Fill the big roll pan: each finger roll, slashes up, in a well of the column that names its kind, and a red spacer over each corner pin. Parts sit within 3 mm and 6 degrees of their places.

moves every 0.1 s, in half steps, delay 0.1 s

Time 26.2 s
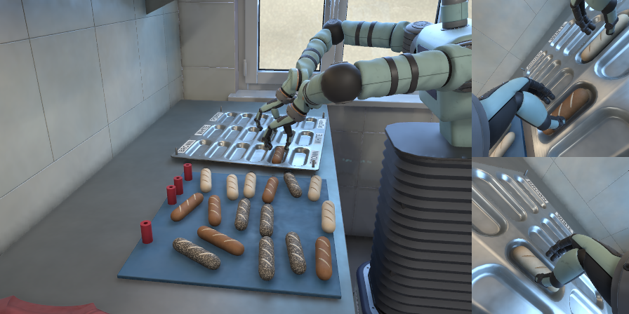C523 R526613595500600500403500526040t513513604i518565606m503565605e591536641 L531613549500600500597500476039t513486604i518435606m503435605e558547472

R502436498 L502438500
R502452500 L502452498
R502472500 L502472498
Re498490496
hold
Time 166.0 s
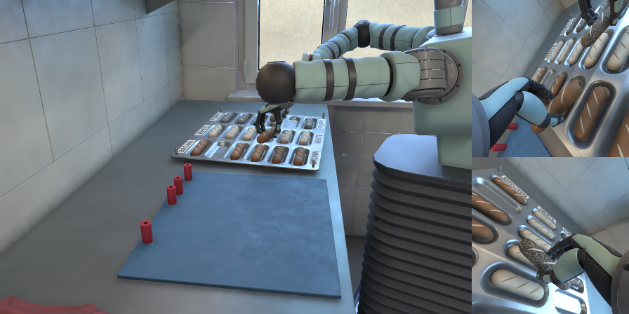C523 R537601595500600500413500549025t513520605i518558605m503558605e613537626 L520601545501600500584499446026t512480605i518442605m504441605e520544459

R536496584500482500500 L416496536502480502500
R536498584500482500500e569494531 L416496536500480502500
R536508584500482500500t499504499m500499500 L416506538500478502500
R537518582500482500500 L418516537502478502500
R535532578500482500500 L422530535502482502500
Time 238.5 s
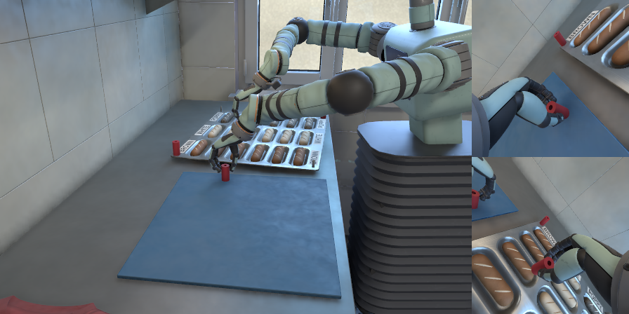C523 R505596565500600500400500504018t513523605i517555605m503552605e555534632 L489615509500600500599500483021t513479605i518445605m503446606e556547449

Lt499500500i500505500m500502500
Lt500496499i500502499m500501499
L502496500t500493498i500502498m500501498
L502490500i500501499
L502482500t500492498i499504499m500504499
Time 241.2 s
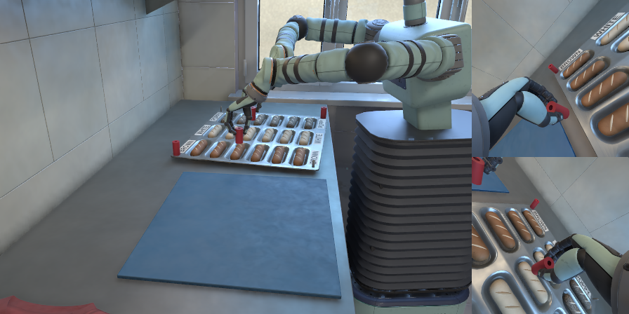C523 R512596592500600500400500498018t513523605i517555605m503552605e559534663 L500596536500600501599500488017t513478605i517448605m503449606e572536478

B487441513
B488447512
B490454511
B492462509
B494473507
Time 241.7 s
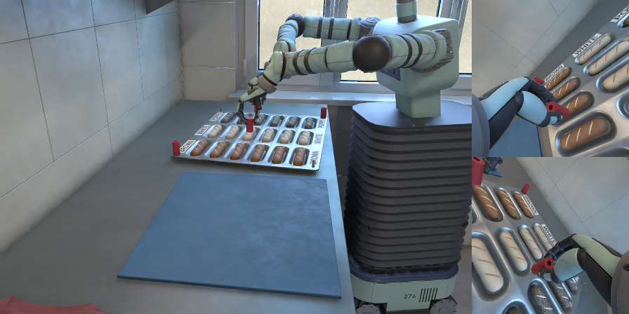C523 R518596617500600500400500493018t513523605i517555605m503552605e561534689 L508596560500600500600500493017t513478605i517448605m503449606e583536505

B496484504
hold
hold
hold
hold
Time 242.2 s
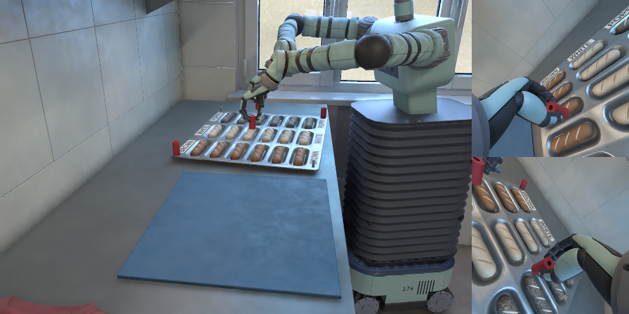C523 R519596622500600500400500491018t513523605i517555605m503552605e561534695 L510596566500600500600500494017t513478605i517448605m503449606e586536512

hold
R492496521500502500500 L517494492
R476496538500506500500t500506498i500497499 L535496473500502500500
R461496557500508500500 L553498453500504500500
R447498571500510500500i500496499m501497499 L566498438500506500500
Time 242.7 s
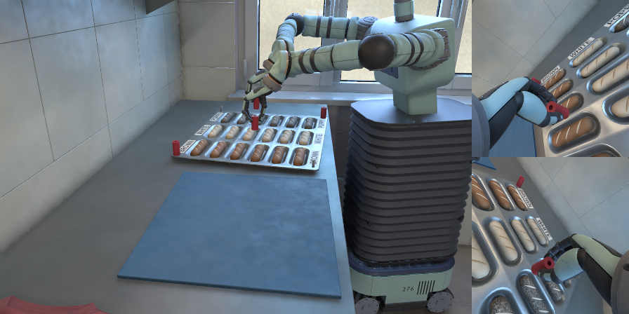C523 R516596626500600500400500494017t513524605i518555605m503552605e562534698 L513596563500600500600500494017t513477605i517448605m503449606e589536508

R442496581500512502500 L571496432500506500500
R442496583500512502500 L573496432500504498500
R442496583500512500500t500506499 L572496434500504498500
R442498583500512500500 L572496434500506500500
R442498581500512502500 L573498432500506500500
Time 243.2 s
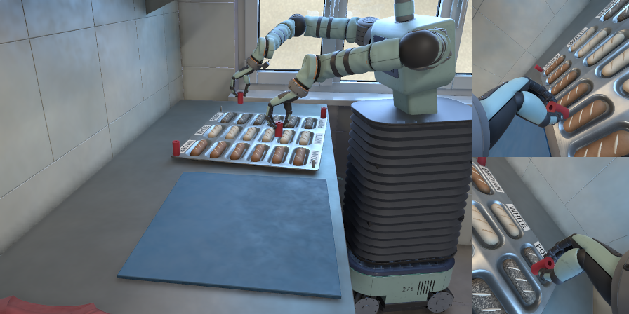C523 R500596647500600500400500504017t513524604i518554605m504552605e565536708 L532596545500600501599501489017t513478605i517448605m503449606e609532493

R442496581500512502500 L573498432500506498500
R447496575500512500500e500504500 L568496438
R454500568502510502500 L559500445500504498500
R465516551502508502500 L544518460
R477532532 L528534475500502500500
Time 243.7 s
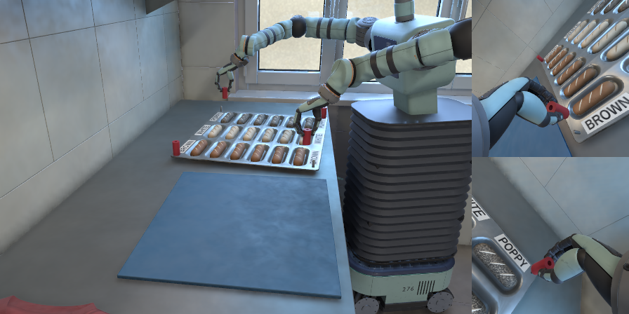C523 R485596668500600500401500515017t512524604i518554605m504552605e566537710 L550596527500600501599500484017t513477605i517448605m503449606e632525486

R489534515500502500500 L515536487
R500526504 L504526496
R504514500 L502514500
R504504500500500502500
L502498502
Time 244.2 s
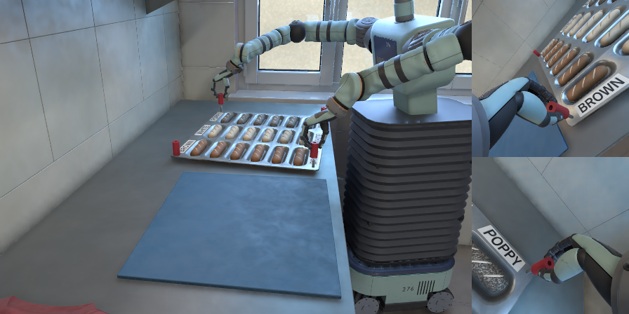C523 R481604673500600500401500517017t512524604i518554605m504552605e566542709 L554604524500600501599500483017t513477605i517448605m503449606e634526486

hold
hold
Lt500493498i500504499m501502499
hold
R502498500 L502498500
R502500498 L502500498
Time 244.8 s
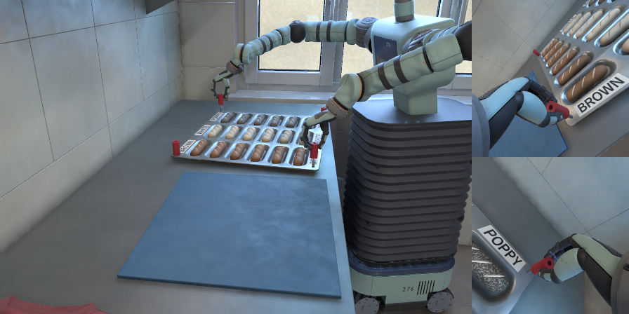C523 R481604673500600500401500517017t512524604i518554605m504552605e566542709 L554604524500600501599500483017t513477604i517448605m503449606e634526486

R504502496 L502502498
R504502498 L502504500
R502504502t501506499m500498500 L502506500
R502506502 L502506500
R502508502 L502508502
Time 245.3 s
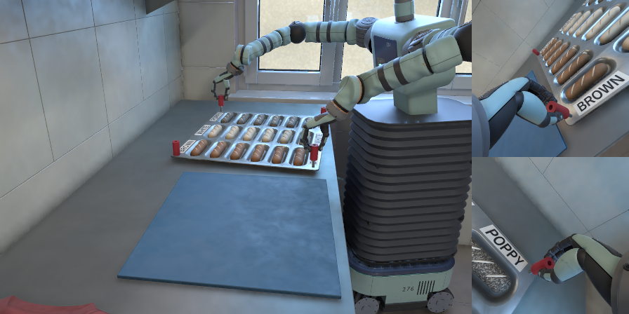C523 R481606672500600500401500517017t513524604i518554605m504552606e566543709 L554606523500600501599500483017t513477604i517448605m504449606e634527486

R502510502 L502510502
R504508500 L502508502
hold
hold
hold
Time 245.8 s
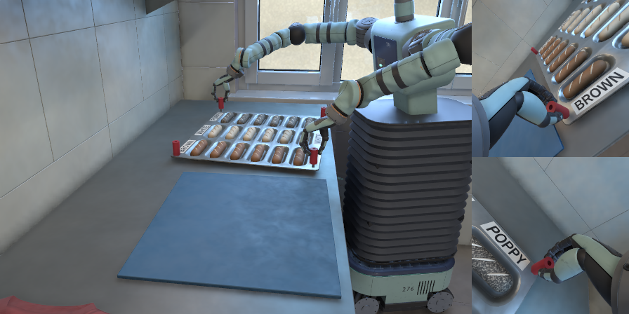C523 R481608672500600500401500517017t513524605i518555605m504552606e565545708 L554609523500600501599500483017t513477604i517448605m504449606e633528485

R502504502t501505499i500497500 L502502500t500494499
R502510502t501504499i500498500 L502510500t500495499i500503499
R502512500t501503499 L502512500t500496499
R502510500i500498499 L502510502i500502500
R502506500t500503499 L502506502m500502500
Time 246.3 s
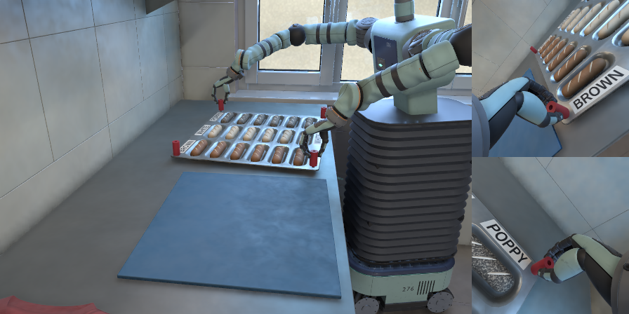C523 R481611672500600500401500517017t513524605i518555606m504552606e565546708 L554611523500600501599500483017t513478604i518448605m504449606e632529485

R504502500t500502500i500499500m500499500 L502502502t500497500m500501500
R504500502t500501500i500500501 L502500500t500499500i500501500m500501500
R502500502t500499500i500501500m500501500 L502500500t500501500i500500499m500500499
R502498500i500501500m500501500 Lt500501500i500498500m500499500
R502494500t500498500i500502500m500502500 L502494502t500502500i500497500m500497500
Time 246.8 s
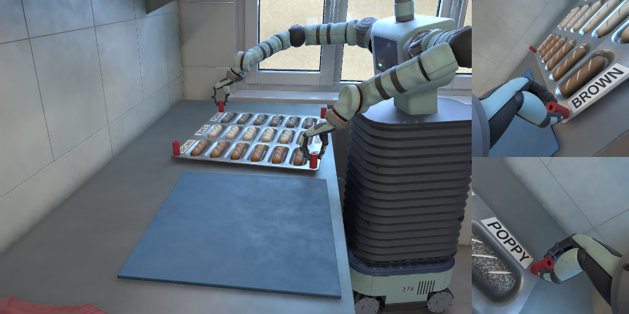C523 R481612672499600500401499517019t513523605i518555606m504553606e565547708 L554612523500600501599500483018t513479605i518447606m503449606e631530485

R502484500t500497500i500503500m500503500 L502484502t500502500i500497500m500497500
R504472500t500495500i500506500m500507500 L502472502t500505500i500493500m500493500
R504462502t500493500i500507500m500511499 L504460502t500507500i500491500m500489500
R502456502m500508499 L504454500t500505500
R502460500 L502460500t500502500
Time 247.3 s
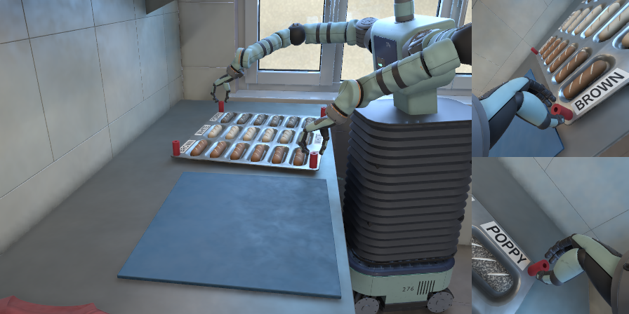C523 R481607672499600500401499517031t513518605i518561606m503560606e566544709 L554607523500600501599500483031t512484605i518440606m503441606e633528485

R502470500 L502470502
R502482500e497488494 L500482502
hold
hold
hold
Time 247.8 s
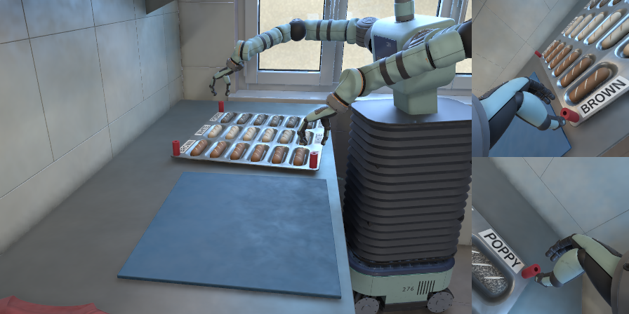C523 R481601672500600500401500517037t513514605i518564606m503564605e566540709 L554601523500600501599500483038t512486605i518436606m503435606e635525486

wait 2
R502496504
L502498500
hold
L502496500
hold
R506496501t500498500i500502500m500502500 Lt500501500i500498500m500499500
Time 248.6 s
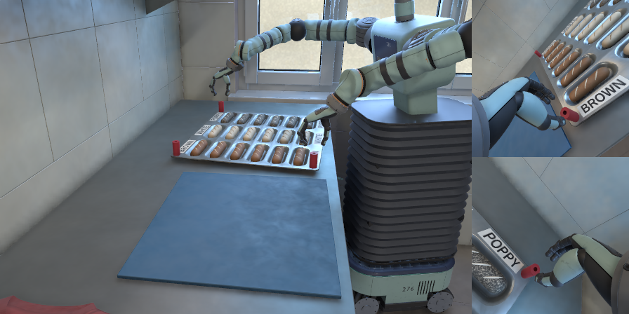C523 R481601672500600500401500517037t513514605i518564606m503564605e566540709 L554601523500600501599500483038t512486605i518436606m503435606e635525486

R516486501t500493500i500507500m500507500 L502486502t500507500i500493500m500493500
R528474505500498500500t500488500i500513500m500512500 L504474502498498500500t500512500i500487500m500488500
R542460506500494500500t500484500i499516500m500516500 L506460501498494500500t500516500i500484500m500484500
R556450507500492500500t500482499i499516499m500517500 L506450503500492500500t501518499i500486500m500483500
R562446506500492500500t500486498i500512498m500513500 L508446503500494500500t501514498i500489498m500486499
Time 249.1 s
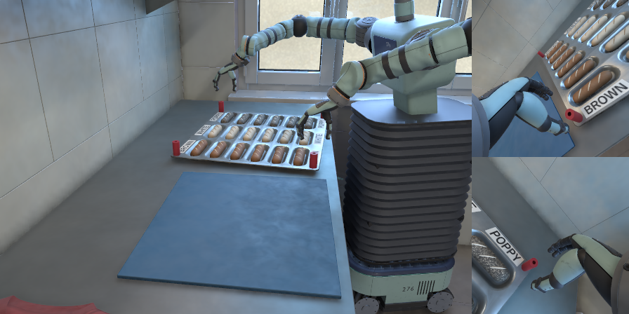C523 R488595673499600500401499514067t513500605i518580606m503579606e569537715 L554595523500600500599500486067t512500605i518420606m503421606e637523486

R562446506500494498500 L506444503500494500500i500493498m500492499
R560446506498494498500 L504446500500492500500t500503499
R558448505498492498500 L504446500500492500500
R556450505500492498500 L506450501500494500500
R552454505500494498500 L506456503500494500500
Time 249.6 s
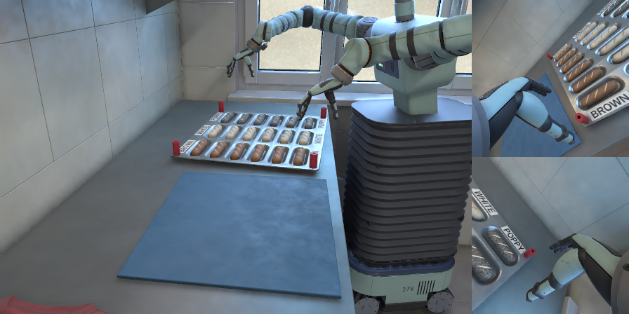C523 R504581674499600500400499507081t513489603i518586605m503589606e579528726 L555581523500600500600500493081t513510603i518415605m503410605e642519487

R538464504500496498500 L504466502
R524476502 L502476500500498500500
R512488501500498500500 L502486500500498500500
L502494500
hold
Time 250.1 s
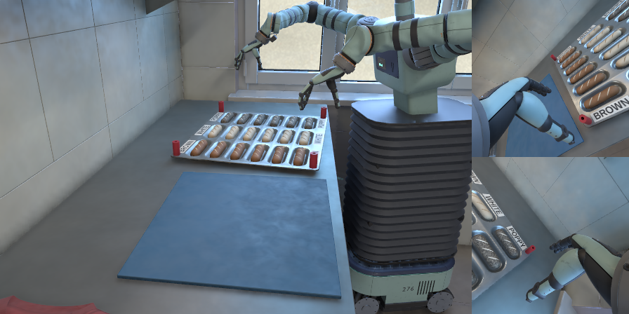C523 R511575675499600500400499504081t513489603i518586605m503589606e584524731 L556575523500600500600500496081t513510603i518415605m503410605e644518487

hold
hold
hold
hold
hold
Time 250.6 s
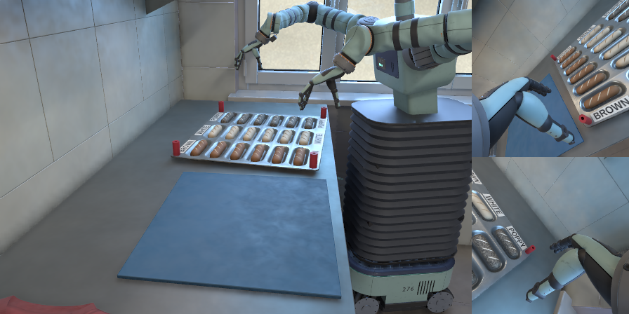C523 R511575675499600500400499504081t513489603i518587605m503589606e584524731 L556575523500600500600500496081t513510603i518414605m503410605e644518487

hold
hold
hold
hold
hold
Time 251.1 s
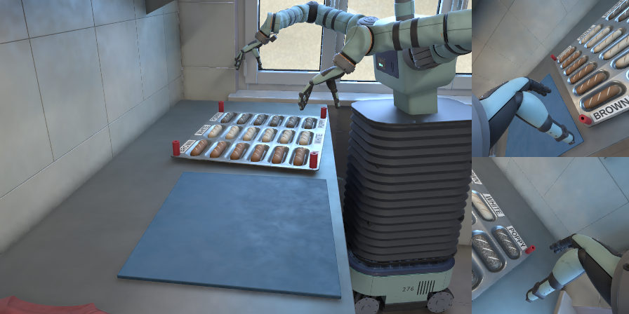C523 R511575675499600500400499504081t513489603i518587605m503589606e584524731 L556575523500600500600500496081t513510603i518414605m503410605e644518487

done
